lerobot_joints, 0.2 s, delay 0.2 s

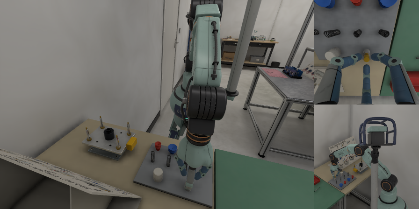R joints -22 41 80 -4 52 -51, 536 219 65, 1 0 -100, 26 97 0, 27, tips 0 -22 147, 18 11 146, -19 11 146. Torso joints 278. Base. Camera 839 289 469, -74 -47 -48, -55 84 2
{"j1.pos": -21.8, "j2.pos": 40.6, "j3.pos": 79.6, "j4.pos": -3.8, "j5.pos": 52.2, "j6.pos": -51.1, "grip.pos": 19, "thumb_x.pos": 0.0, "thumb_y.pos": -21.6, "thumb_z.pos": 146.6, "index_x.pos": 18.5, "index_y.pos": 10.7, "index_z.pos": 146.3, "middle_x.pos": -18.6, "middle_y.pos": 10.6, "middle_z.pos": 146.3, "t1.pos": 277.8, "forward.pos": 0.0, "left.pos": 0.0, "turn_left.pos": 0.0}

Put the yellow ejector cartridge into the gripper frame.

{"j1.pos": -21.7, "j2.pos": 41.3, "j3.pos": 79.7, "j4.pos": -3.9, "j5.pos": 51.4, "j6.pos": -51.1, "grip.pos": 8, "thumb_x.pos": 0.0, "thumb_y.pos": -13.1, "thumb_z.pos": 146.5, "index_x.pos": 12.6, "index_y.pos": 7.3, "index_z.pos": 146.2, "middle_x.pos": -12.1, "middle_y.pos": 7.1, "middle_z.pos": 146.3, "t1.pos": 277.9, "forward.pos": -0.1, "left.pos": 0.2, "turn_left.pos": 0.0}
